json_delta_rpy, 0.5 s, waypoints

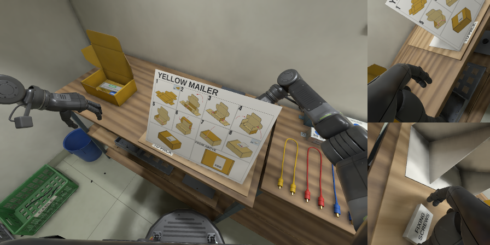R 528 -279 856, 20 16 -97, -62 78 0, 89, tips 15 -6 124, 24 98 126, 6 98 125, -10 40 66, -21 39 59. L 420 368 968, 9 6 -99, -58 82 0, 66, tips 15 -6 124, 24 -87 125, 7 -87 126, -10 -40 66, -22 -39 59. Base. Head 2 50. Camera 80 3 1403, 62 2 -79, 3 -100 0

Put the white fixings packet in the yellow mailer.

{"right": {"position": {"x": 0.1, "y": -0.1, "z": -12.5}, "rotation": {"roll": -0.1, "pitch": -0.1, "yaw": 0.0}, "grip": 0.91, "thumb": {"thumb_x": 0.0, "thumb_y": 2.5, "thumb_z": 0.0}, "index": {"index_x": -0.3, "index_y": -2.3, "index_z": -0.1}, "middle": {"middle_x": 0.0, "middle_y": -2.4, "middle_z": 0.0}, "ring": {"ring_x": -0.1, "ring_y": 0.7, "ring_z": -0.2}, "little": {"little_x": 0.7, "little_y": 0.4, "little_z": -0.3}}, "left": {"position": {"x": -0.3, "y": -0.1, "z": 0.2}, "thumb": {"thumb_x": 0.0, "thumb_y": 0.1, "thumb_z": 0.0}, "index": {"index_x": -0.1, "index_y": 0.2, "index_z": 0.0}, "middle": {"middle_x": 0.0, "middle_y": 0.6, "middle_z": 0.0}, "little": {"little_x": 0.7, "little_y": 0.0, "little_z": -0.6}}, "base": {"forward": 0.1, "left": -0.1, "turn_left": 0.0}}
